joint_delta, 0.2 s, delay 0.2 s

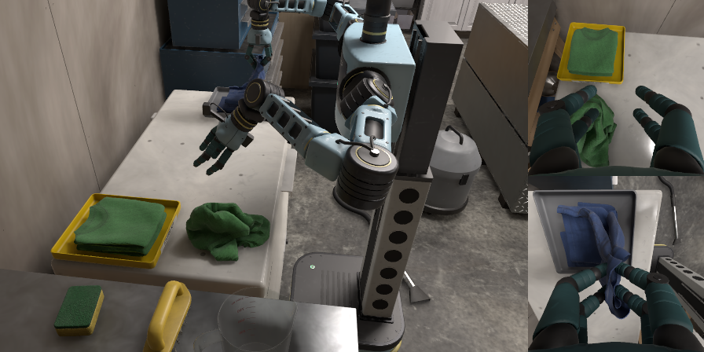R joints 108 80 -95 118 -81 100 38, 396 -337 187, 0 0 -100, -100 -1 0, 2, tips 17 -13 129, 19 4 129, -19 4 129, -19 -12 130. L joints 126 93 -118 144 -117 72 -31, 437 292 190, 63 1 -78, 5 -100 3, 50, tips 18 33 131, 19 -33 131, -19 -33 131, -19 33 131. Torso joints 694. Base. Camera 193 1132 764, 10 -80 -59, -99 -13 1

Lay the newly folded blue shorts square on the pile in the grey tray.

R495509498511496494503499t501524487i500466472m500465472r500537474 L500500500500500500500501t500500500i500499500m500500500r500500500 B500500500
